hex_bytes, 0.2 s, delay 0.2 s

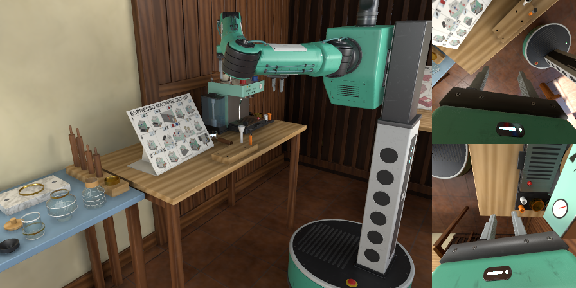R 346 394 1916, 4 99 10, -89 -1 45, 33. L 54 223 1383, -1 100 1, 100 1 1, 64. Base. Camera 628, -1 35 94, 100 2 0

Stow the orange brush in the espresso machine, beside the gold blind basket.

A4A7D67797A976065AB217FD7FD80180080080069F800800800
